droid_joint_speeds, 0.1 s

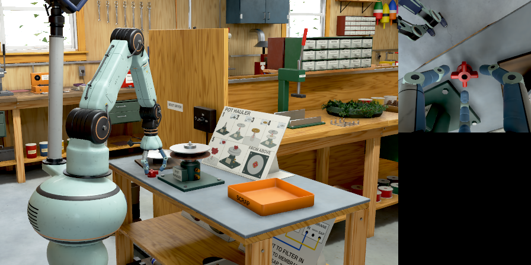R joints -32 31 120 -6 25 7, 352 224 37, 0 0 -100, 87 50 0, 65, tips 0 -41 146, 35 20 146, -35 21 147. Torso joints 313. Base. Camera -618 -1592 615, 55 81 -20, 83 -56 -1

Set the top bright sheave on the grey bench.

[-0.02, -0.46, -0.07, 0.08, 0.53, -0.07, 0.54, 0.000, 0.000, 0.000, 0.000, 0.000, 0.000, 0.000, 0.000, 0.000, 0.000, 0.000, 0.000, 0.00]
